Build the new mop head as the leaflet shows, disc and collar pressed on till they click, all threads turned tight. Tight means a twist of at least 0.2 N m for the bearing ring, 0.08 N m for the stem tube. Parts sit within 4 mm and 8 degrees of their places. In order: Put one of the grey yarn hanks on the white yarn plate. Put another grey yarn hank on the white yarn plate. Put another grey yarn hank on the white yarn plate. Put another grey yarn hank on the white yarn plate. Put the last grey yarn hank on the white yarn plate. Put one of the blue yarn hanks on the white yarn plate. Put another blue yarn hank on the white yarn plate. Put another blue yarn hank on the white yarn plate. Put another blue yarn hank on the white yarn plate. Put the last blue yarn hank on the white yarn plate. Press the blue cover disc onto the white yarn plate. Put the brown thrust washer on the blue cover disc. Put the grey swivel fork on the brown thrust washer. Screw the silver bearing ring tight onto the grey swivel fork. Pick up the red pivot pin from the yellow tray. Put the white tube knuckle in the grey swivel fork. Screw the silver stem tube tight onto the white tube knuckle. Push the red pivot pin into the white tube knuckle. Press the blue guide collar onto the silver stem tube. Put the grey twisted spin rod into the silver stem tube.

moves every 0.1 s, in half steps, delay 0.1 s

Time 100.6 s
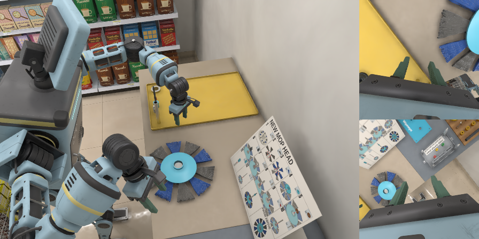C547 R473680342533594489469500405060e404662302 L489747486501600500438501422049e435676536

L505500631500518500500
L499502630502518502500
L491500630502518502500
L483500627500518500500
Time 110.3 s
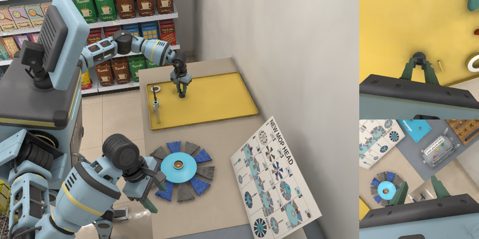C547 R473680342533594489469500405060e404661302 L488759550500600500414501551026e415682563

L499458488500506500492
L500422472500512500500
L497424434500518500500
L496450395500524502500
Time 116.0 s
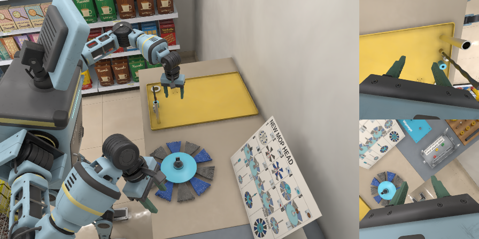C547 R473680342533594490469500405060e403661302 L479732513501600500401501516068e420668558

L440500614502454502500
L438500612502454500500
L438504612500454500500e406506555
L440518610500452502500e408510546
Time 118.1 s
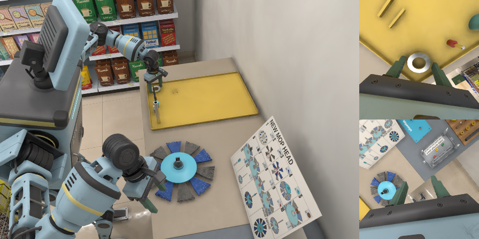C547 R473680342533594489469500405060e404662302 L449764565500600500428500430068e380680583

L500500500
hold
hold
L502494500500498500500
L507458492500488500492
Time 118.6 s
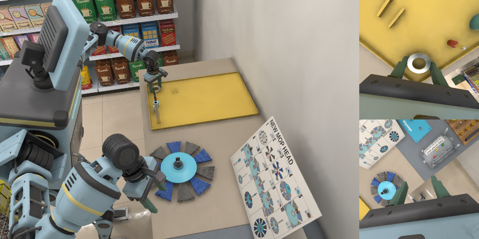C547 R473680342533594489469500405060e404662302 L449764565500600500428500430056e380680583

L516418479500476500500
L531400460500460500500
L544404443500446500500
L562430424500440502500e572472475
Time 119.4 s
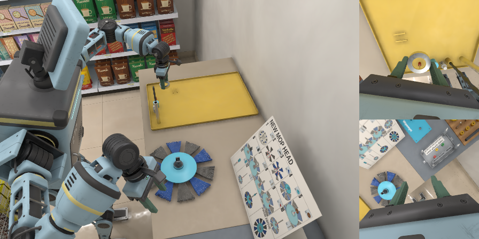C547 R473680342533594489469500405060e404661302 L468739541500600500484500401056e400672575

L551500381500440498500e583494434
L533502376500442498500e571496435
L517500373500442498500e563496434
L509502370500442500500e559498430
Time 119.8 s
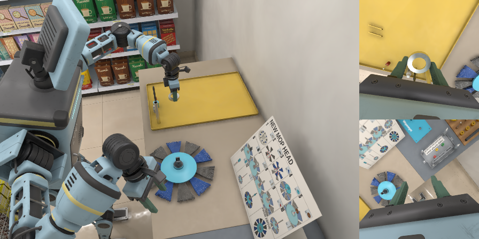C547 R473680342533594489469500405060e404661302 L479740516500600500528500404056e418671561

L507502370500442500500e558498422
L505500370500442500500e554498416
L505500370500442500500e551498409
L505502372498442500500e545500403
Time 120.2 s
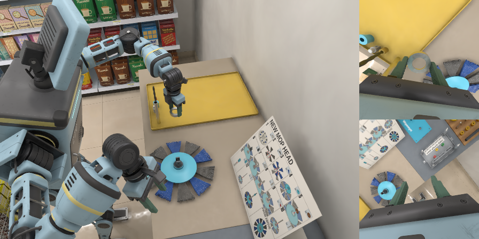C547 R473680342533594489469500405060e404661302 L482740487500600501566500425056e431670543

L507502370498444500500
L507500370500444500500
L503504370500442500500
L505500370500442498500
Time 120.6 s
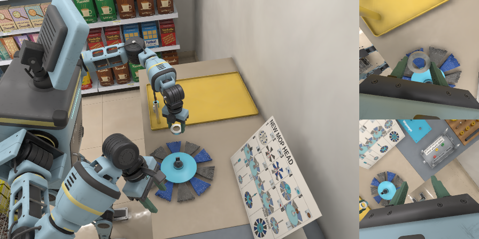C547 R473680342533594489469500405060e403661302 L483740459500600500591501459056e440671520

L507502372500444498500
L506510384500450500500
L505514402500458500500
L502510444498474500500
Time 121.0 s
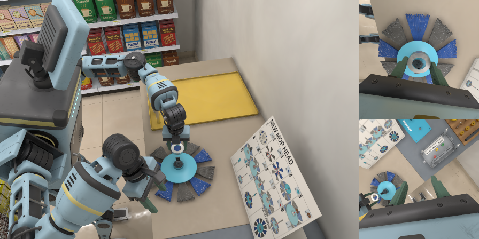C547 R473680342533594489469500405060e403661302 L485741431500600501600500499056e442674494

L501504484
hold
hold
L500500500
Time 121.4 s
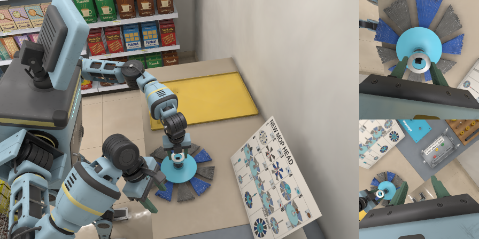C547 R473680342533594489469500405060e403661302 L485743424500600500599500511056e441676486

hold
L500500498
hold
hold
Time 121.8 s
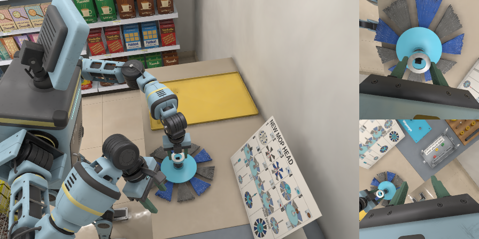C547 R473680342533594489469500405060e403661302 L485743424500600500599500511056e441676486

hold
L500514500502500498500
L498528500502500496500
L498530500
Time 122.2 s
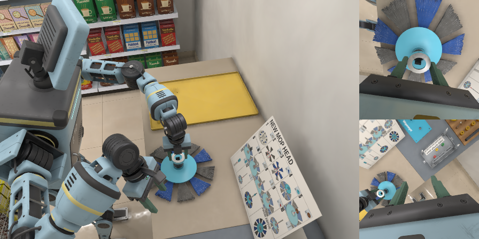C547 R473680342533594489469500405060e403661302 L485745424501600501599499510056e441676485

L500522502
L500514502
L500504500
hold
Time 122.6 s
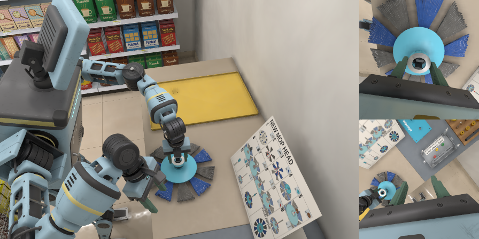C547 R473680342533594489469500405060e403661302 L485749424501600501599498510056e441679485

hold
hold
L500500500
hold
L500500502
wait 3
L500516500
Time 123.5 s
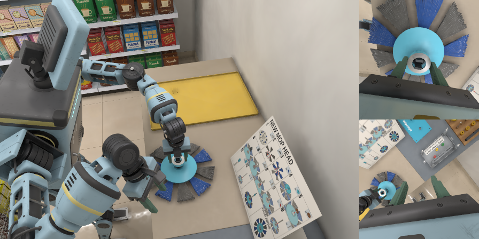C547 R473680342533594489469500405060e403661302 L485749424501600501599498510056e441679486

L500530498
L500530498
L502520500
L500512500
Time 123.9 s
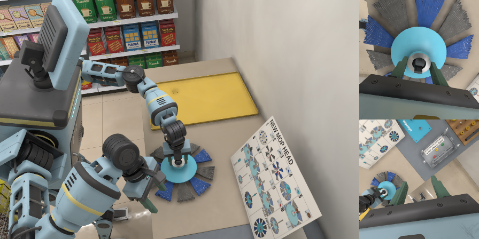C547 R473680342533594489469500405060e403661302 L485754424501600501599499511056e440682485

hold
hold
hold
L500510500500542498500
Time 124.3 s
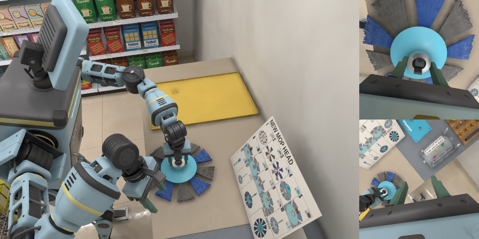C547 R473680342533594489469500405060e403661302 L485754424501600500599499510056e440682484

L500510500500586498500
L502506500502602500500
L502504500502604500500
L502504500500604500500
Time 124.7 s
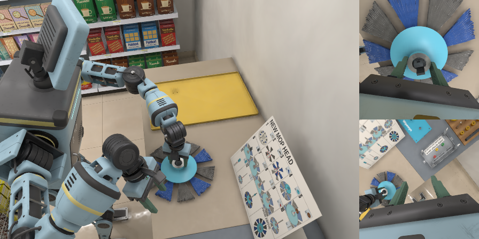C547 R473680342533594489469500405060e403661302 L485755424501600501592499461056e440683484

L502504500500604500500
L502504500502604500500
L502504500502604500500
L500504500502604500500
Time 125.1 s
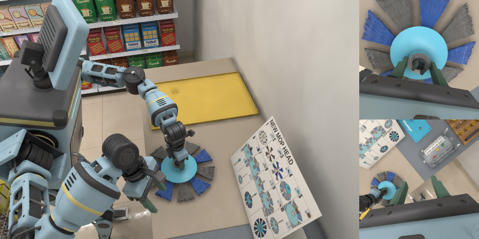C547 R473680342533594489469500405060e403661302 L485755424502600500539500408056e440683485

L500502500502604500500
L500502500502604500500
L500502500502604500500
L500502500502604500500
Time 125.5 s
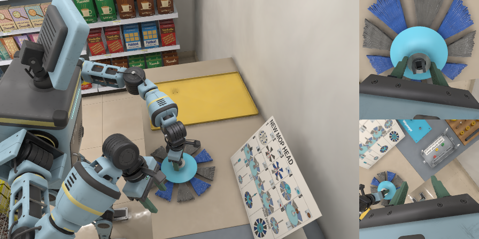C547 R473680342533594489469500405060e403661302 L485755424502600500463500407056e440684485

L500502500504604500500
L498502500504604498500
L498502500502604498500
L500502500502604500500
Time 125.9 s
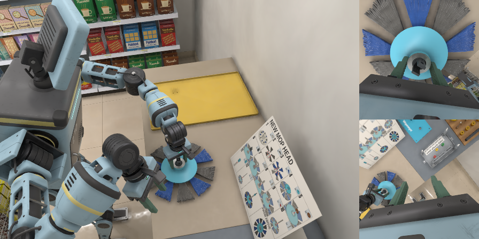C547 R473680342533594489469500405060e403661302 L485755424501600500408501460056e440685485

L500502500502602498500
L500500500502602498500
L500500500500604498500
L500500500500604498500
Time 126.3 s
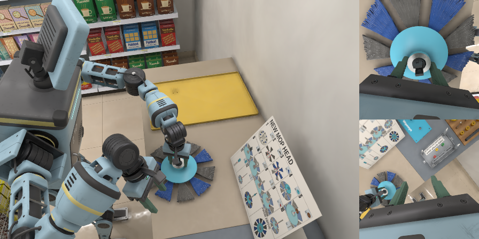C547 R473680342533594489469500405060e403661302 L485755424501600501407501536056e440685484

L500500500500604498500
L500500500500602500500
L500500502500602500500
L500498502500602498500
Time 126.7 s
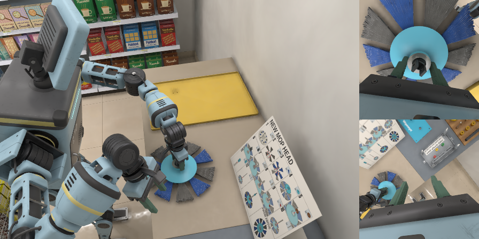C547 R473680342533594489469500405060e403661302 L485755424501600501459500591056e440685485

L502498502500604498500
L502498500500604500500
L500498500502596500500
L498498498500560500500
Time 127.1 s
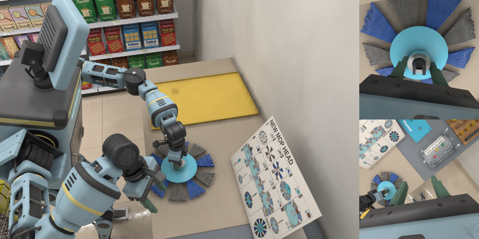C547 R473680342533594489469500405060e403661302 L485755424501600500534499594056e440686486

hold
L500498500500502500500
hold
L500498500500500500510
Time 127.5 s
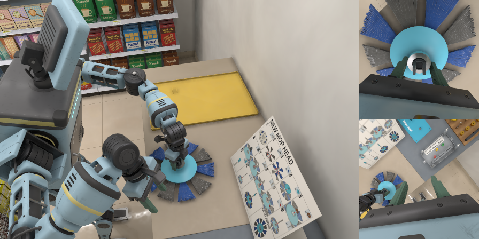C547 R473680342533594489469500405060e403661302 L485755424501600500558499582056e440686485

L500498500500500500509
hold
hold
L500502500500494500500
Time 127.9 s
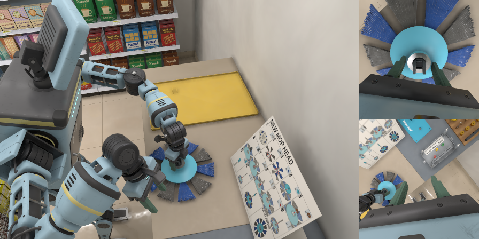C547 R473680342533594489469500405060e403661302 L485755424502600500558499582065e440685485

L500500500500456500500
L500500500500416500500
L500500500500398500500
L498500500500394500500
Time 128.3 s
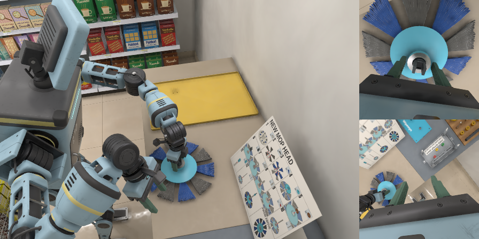C547 R473680342533594489469500405060e403661302 L485755424501600501529499596065e440686485

L500500500498394500500
L500500500498394500500e502492500
L500500500500394500500
L500500498500394500500
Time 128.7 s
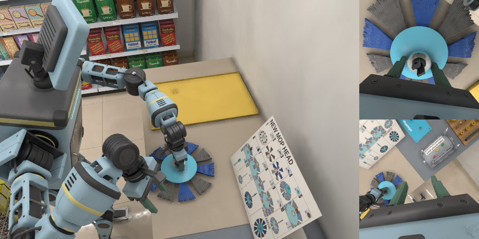C547 R473680342533594489469500405060e403661302 L485755424501600500452500588065e440685485

L502500498500394498500
L502500500498394498500
L500500500498394500500
L500500500500394500500
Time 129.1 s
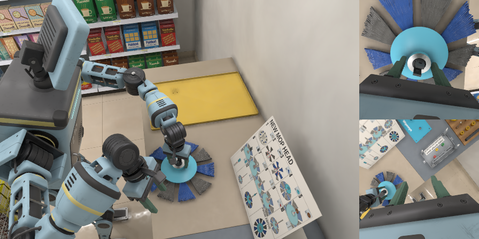C547 R473680342533594489469500405060e403661302 L485755424502600501404501527065e440684485

L500500500500394500500
L502500500498394500500
L502500500498396500500
L500500500500396500500
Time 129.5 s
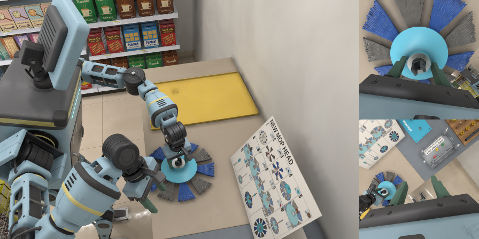C547 R473680342533594489469500405060e403661302 L485755424501600500414501449065e440684485

L500500500500394500500
L500500500500400500500
L500500500500438500500
hold
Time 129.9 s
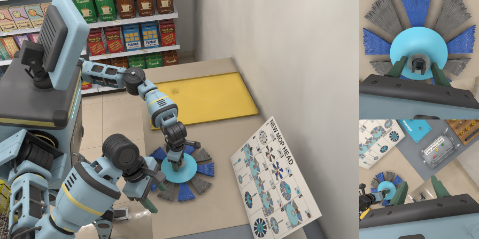C547 R473680342533594489469500405060e403661302 L485755424501600500474501403065e440684484

hold
L500500500500500500500
L500500500500500500484
hold
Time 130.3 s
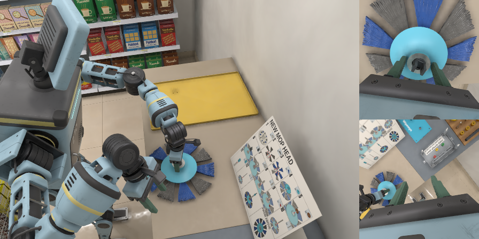C547 R473680342533594489469500405060e403661302 L485755424501600500483501401065e440684484

hold
hold
L500500500500524500500
L500500500500566500492
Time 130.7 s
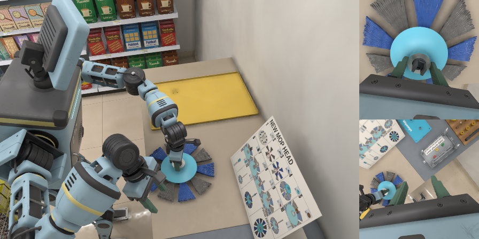C547 R473680342533594489469500405060e403661302 L485755424501600500481501402056e440684484

L500500500500596500500
L498500500500604500500
L498500500502606500500
L500500500502606500500
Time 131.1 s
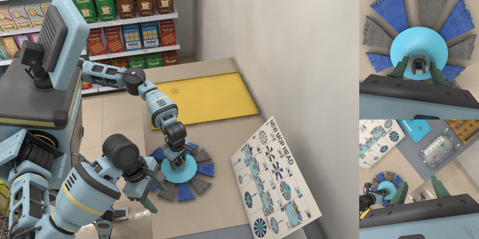C547 R473680342533594489469500405060e403661302 L485755424501600500422501437056e440685485

L500500500500606500500
L500500500500606500500
L500500500500606500500
L500500502500606500500
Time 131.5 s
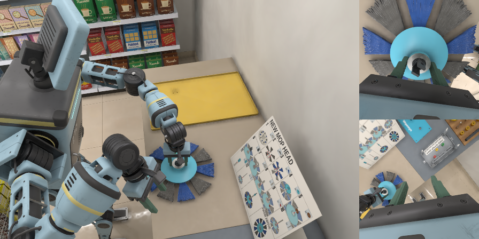C547 R473680342533594489469500405060e403661302 L485755424501600500401501512056e440685485

L500500502502606500500
L500500500502606500500
L498500500500606500500
L498500500500606500500
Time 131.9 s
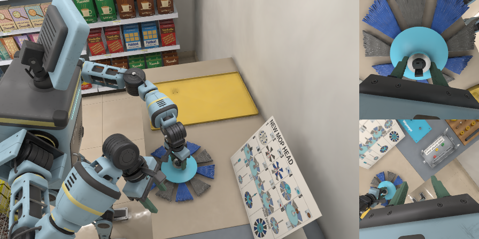C547 R473680342533594489469500405060e403661302 L485755424502600501439500579056e440685485

L500500500502606500500
L500500500502606500500
L500500502502606500500
L500500502502606500500
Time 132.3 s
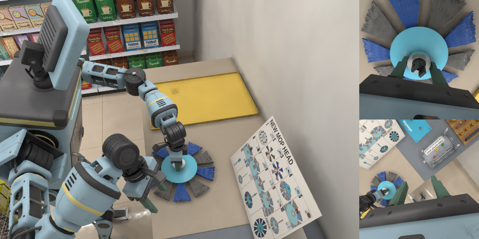C547 R473680342533594489469500405060e403661302 L485755424502600500514500599056e440686485

L500500502502582500500
L500500500502540500500
hold
hold
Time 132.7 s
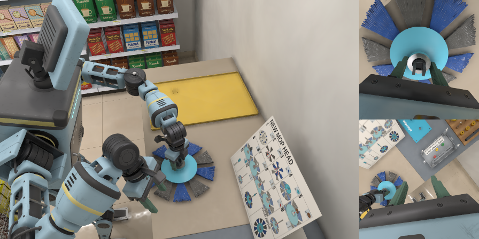C547 R473680342533594489469500405060e403661302 L485755424501600500558499581056e440686486

L500500500502500500510
L500500500502500500509
hold
L500500502
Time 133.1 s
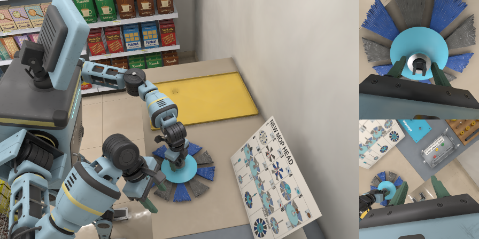C547 R473680342533594489469500405060e403661302 L485755424501600500558499581065e440686485

L500500502500492500500
L500500500500454500500
L500500500500414500500
L500500500500396500500
